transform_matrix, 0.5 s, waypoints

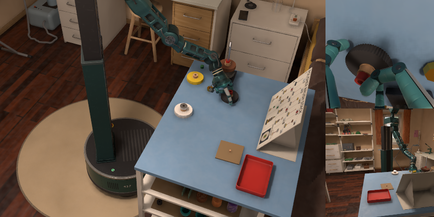R 588 -154 12, 28 -8 -96, -21 97 -15, 95, tips 0 -71 152, -18 -11 99, -65 37 153. Base. Camera 2 -1736 1545, 10 70 -70, 99 -14 1
matrix: -0.937 -0.212 0.277 0.588 -0.243 0.966 -0.083 -0.154 -0.250 -0.145 -0.957 0.012; gripper: 0.095; thumb: 0.000 -0.071 0.152; index: -0.018 -0.011 0.099; middle: -0.065 0.037 0.153
base: 0.000 0.000 0.000

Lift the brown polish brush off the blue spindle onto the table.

matrix: -0.931 -0.236 0.280 0.585 -0.267 0.961 -0.077 -0.145 -0.251 -0.146 -0.957 0.082; middle: -0.066 0.038 0.153
